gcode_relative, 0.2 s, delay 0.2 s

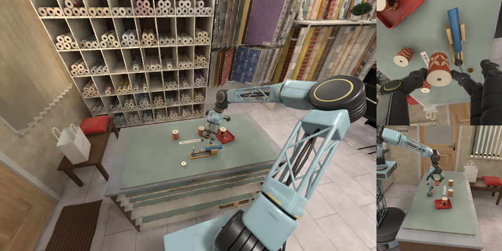R 694 -149 1028, 9 28 -96, -92 40 3, 45, tips 0 -36 175, 30 99 175, 0 33 178, -30 99 175. Base. Camera 22 180 1692, 74 -21 -64, -27 -96 0

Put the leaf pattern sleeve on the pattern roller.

G91 G1 X-15.9 Y42.0 Z-0.4 A0.1 B-0.3 C5.2 S30.8
